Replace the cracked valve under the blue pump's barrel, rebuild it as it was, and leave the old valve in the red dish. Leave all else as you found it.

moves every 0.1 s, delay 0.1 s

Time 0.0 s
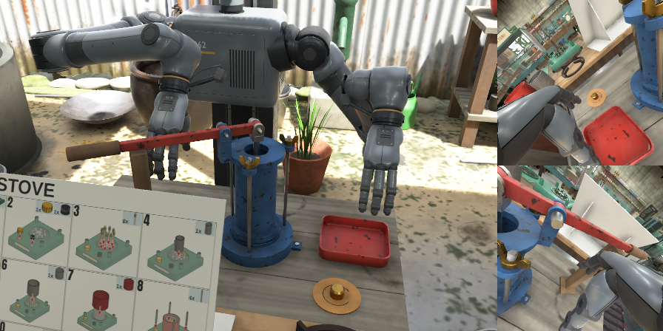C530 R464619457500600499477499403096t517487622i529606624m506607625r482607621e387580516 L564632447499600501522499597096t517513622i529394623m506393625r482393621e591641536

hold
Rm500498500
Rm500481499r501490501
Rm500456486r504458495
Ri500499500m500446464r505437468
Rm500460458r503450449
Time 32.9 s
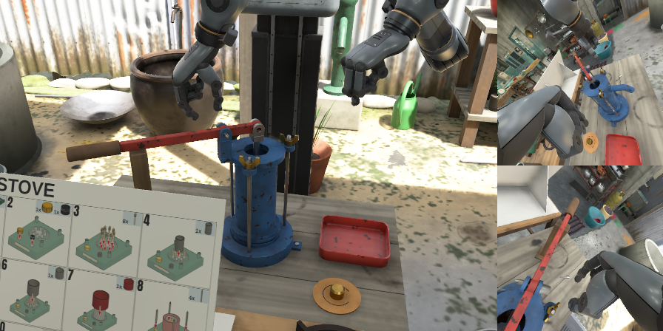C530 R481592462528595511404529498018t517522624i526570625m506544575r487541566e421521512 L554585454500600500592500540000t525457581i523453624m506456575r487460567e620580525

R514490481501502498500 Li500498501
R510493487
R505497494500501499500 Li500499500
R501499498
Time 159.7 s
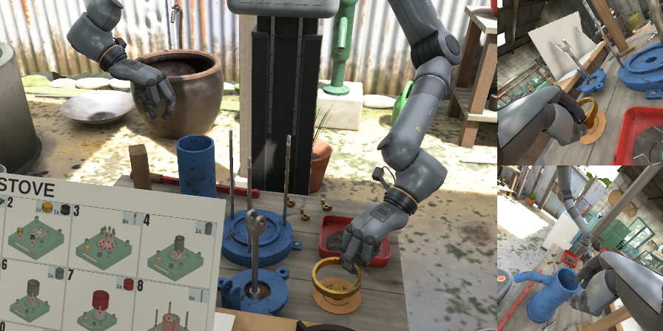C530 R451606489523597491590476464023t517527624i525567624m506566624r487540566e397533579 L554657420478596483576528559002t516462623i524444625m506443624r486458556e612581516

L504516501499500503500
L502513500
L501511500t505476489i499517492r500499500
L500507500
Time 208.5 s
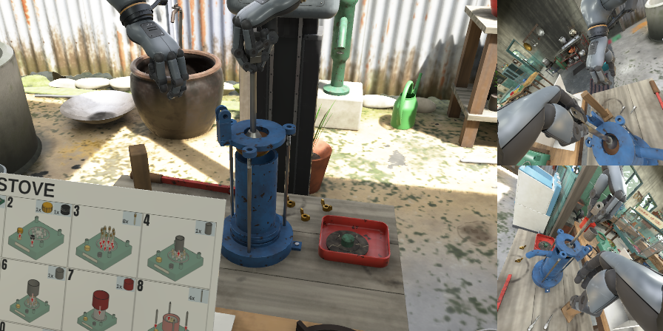C530 R461585471501600500569500428023t517527624i525567625m506567624r487541566e397523563 L505567451496600498594504534002t517463623i524443625m506448623r486457556e614505487

L501498501e499499500
L501499502e499500500
L501499502
L502498502
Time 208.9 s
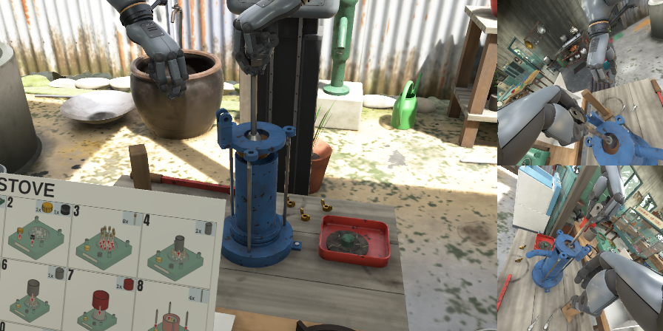C530 R461585471501600500569500428023t517527624i525567625m506567624r487541566e397523563 L505568451496600498593504536001t517463623i524443625m506448623r486457556e614505487

L503497501
L504497501i498521491m500512494
L505497501
L504497502
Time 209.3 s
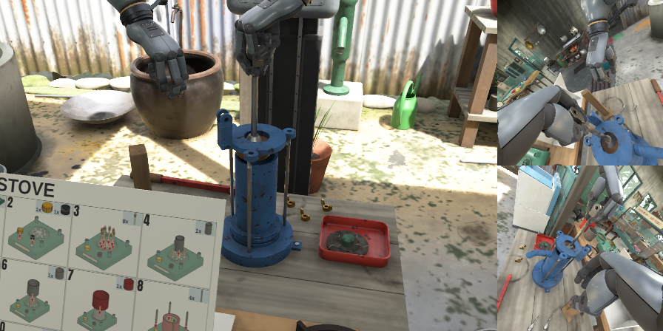C530 R461585471501600500569500428023t517527624i525567625m506567624r487541566e397523563 L506568451496600498593505536001t517463623i524443625m506448623r486457556e615505487

hold
L500499501
L499501501
L499502502
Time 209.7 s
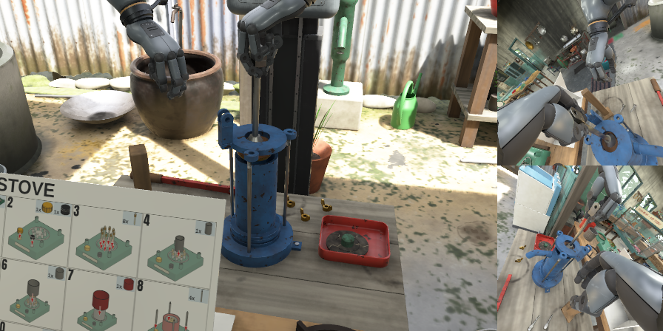C530 R461585471501600500569500428023t517527624i525567625m506567624r487541566e397523563 L507569451496600497593505536001t518463623i524443625m506449623r486457556e616505488

L499502501
L500500501
L500500501
hold
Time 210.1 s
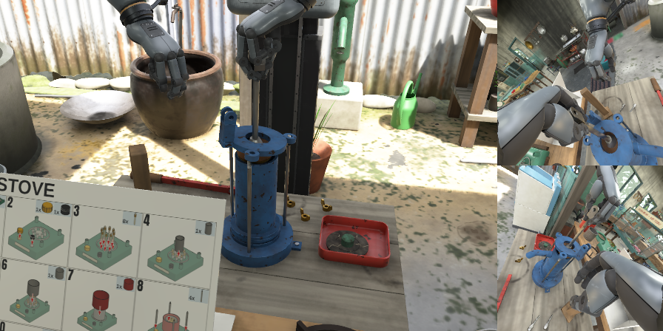C530 R461585471501600500569500428023t517527624i525567625m506567624r487541566e397523563 L506570451496600498593505536001t518463623i524443625m506449623r486457556e615506487

Lt505465482m500510494
hold
hold
hold
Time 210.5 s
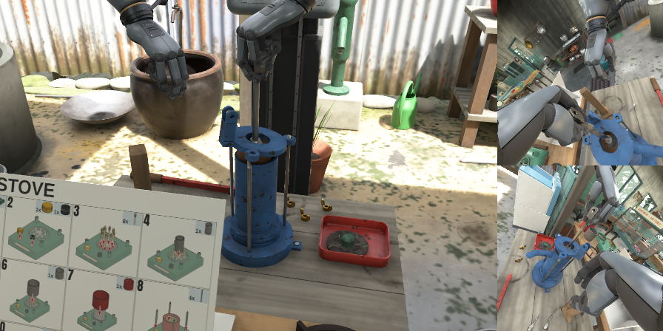C530 R461585471501600500569500428023t517527624i525567625m506567624r487541566e397523563 L506571451496600498593504536001t517463623i524443625m506448623r486457556e615506487

L500494501
L500491501
L500489501
L500488501t505466482i498520491m500513492
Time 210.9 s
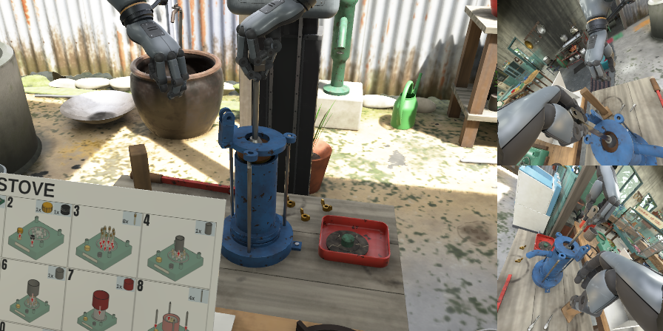C530 R461585471501600500569500428023t517527624i525567625m506567624r487541566e397523563 L506570452496600498593504536001t517463623i524443625m506448623r486457556e615506487

L500486501
L500488502
L500489502e500494502
L500492501e499495501
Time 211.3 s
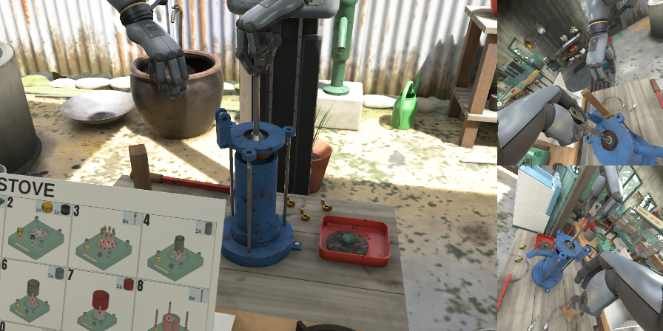C530 R461585471501600500569500428023t517527624i525567625m506567624r487541566e397523563 L506568451496600498593504536001t517463623i524443625m506448623r486457556e615505488

L500493501e500497501
Le501499501
hold
hold
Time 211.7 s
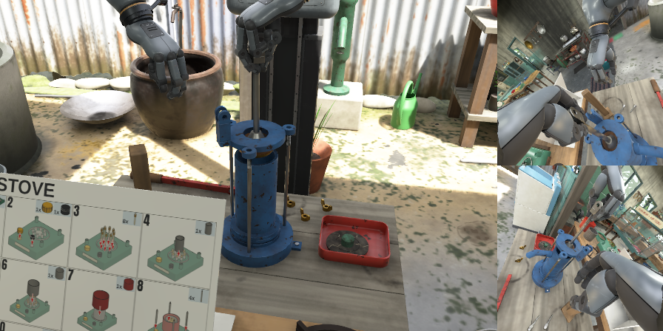C530 R461585471501600500569500428023t517527624i525567625m506567624r487541566e397523563 L506567451496600498593504536001t517463623i524443625m506448623r486457556e615504488

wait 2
L501496502
hold
L501496502500501501500
L500496502
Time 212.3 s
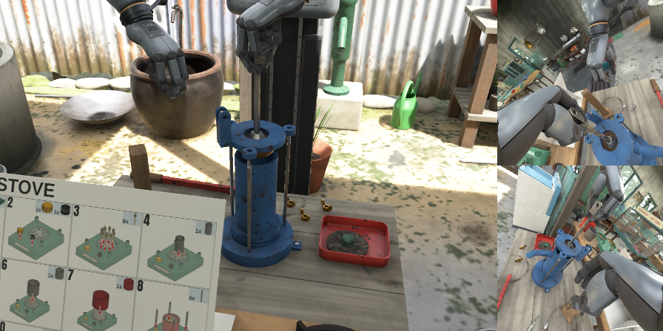C530 R461585471501600500569500428023t517527624i525567625m506567624r487541566e397523563 L506567451496600498593504536001t517463623i524443625m506448623r486457556e616504488

L500496502
hold
hold
hold
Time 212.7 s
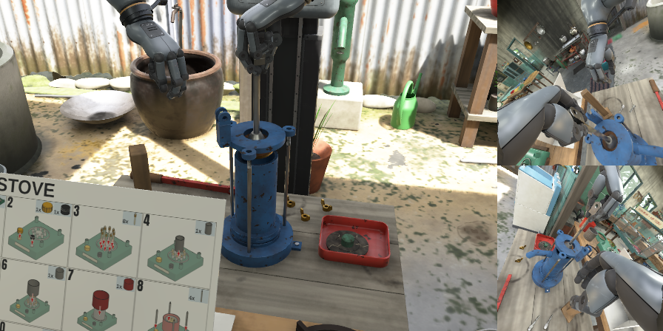C530 R461585471501600500569500428023t517527624i525567625m506567624r487541566e397523563 L506568452496600498594504535001t517463623i524443625m506448623r486457556e616505488

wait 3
L501495501
L501497501
L501498502
L500499502
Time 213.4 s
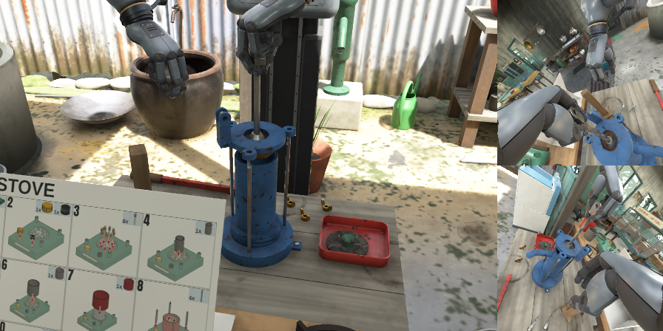C530 R461585471501600500569500428023t517527624i525567625m506567624r487541566e397523563 L507568451496600498594504535001t517463623i524443625m506448623r486457556e616505488

L500498501
L500499501
L500499501
L500499501
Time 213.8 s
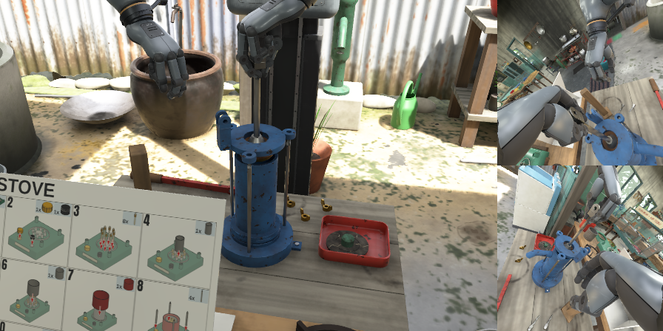C530 R461585471501600500569500428023t517527624i525567625m506567624r487541566e397523563 L506570451496600498594504535001t517463623i524443625m506448623r486457556e616506488

L500498501
L500497502
hold
hold
